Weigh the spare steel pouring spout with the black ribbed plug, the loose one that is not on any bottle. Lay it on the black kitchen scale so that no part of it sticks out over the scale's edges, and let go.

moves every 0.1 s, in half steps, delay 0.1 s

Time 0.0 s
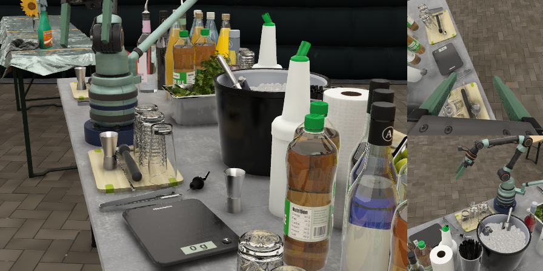C518 R440540529501581442402512515080

hold
R514508500504498497500
R534520496507498495500
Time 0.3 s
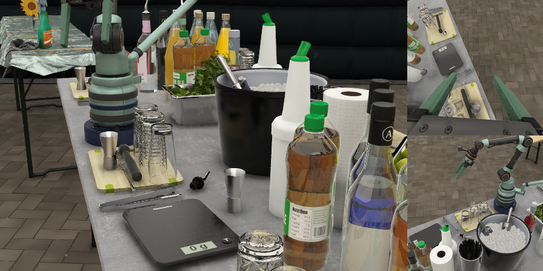C518 R440540529501581442402512515080

R556532494513496492500
R576544493516496489496
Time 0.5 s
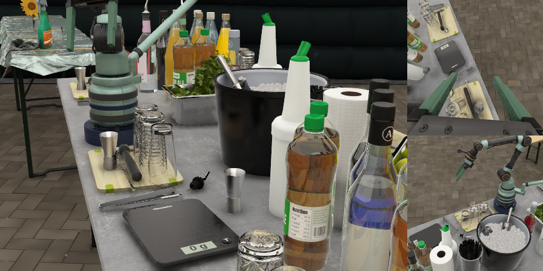C518 R444543528504583445402514514080

R588550493518496489500
R594554494521496490490
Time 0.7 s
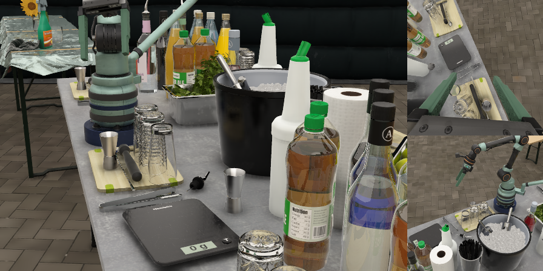C518 R452548527508586450402517514077

R599556495521496492500
R601558495521498494493
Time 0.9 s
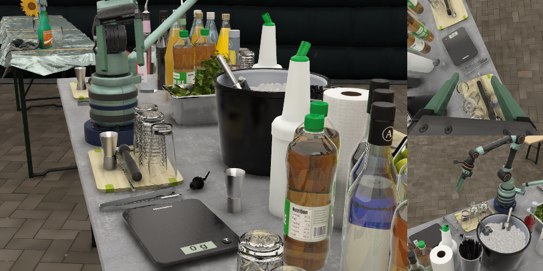C518 R462554526511590458403519514070

R599558495522502496500
R595558498522504498492
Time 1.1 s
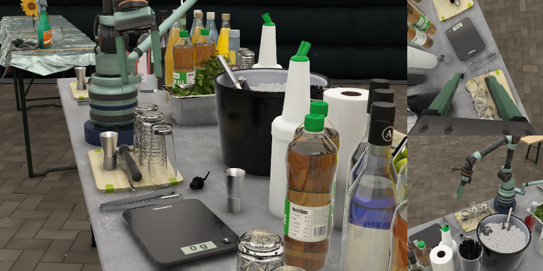C518 R472560526513593465403519515063

R591562500522506500500
R587568501523508502495
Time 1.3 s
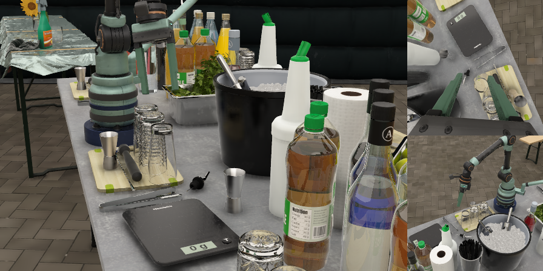C518 R481566525512596473403518519055

R580576504521510504500
R569582510521514506500
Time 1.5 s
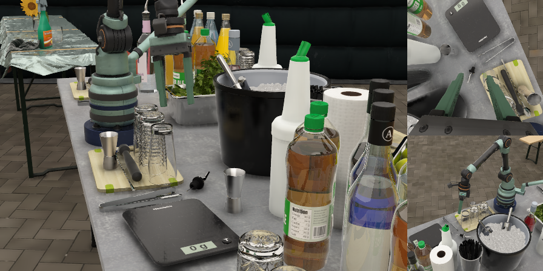C518 R490574525510598481404515523050

R550586518521516506500
R528584521517516507500
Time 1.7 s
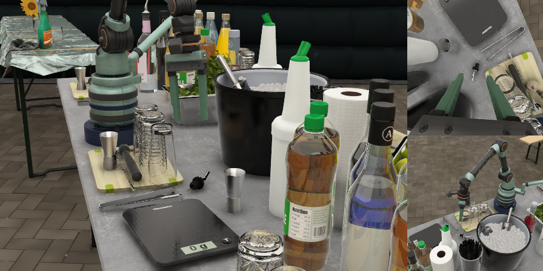C518 R497583527507599489405510529050

R511576518513512506500
R502568514507508505497
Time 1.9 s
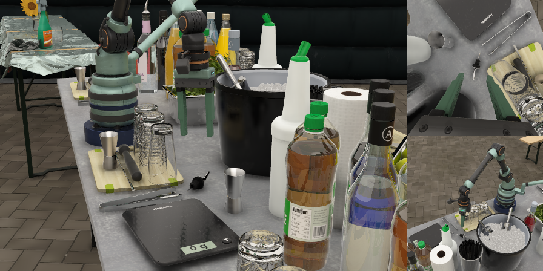C518 R499592529503600495406505535050

R499554508504506501497
R501542504
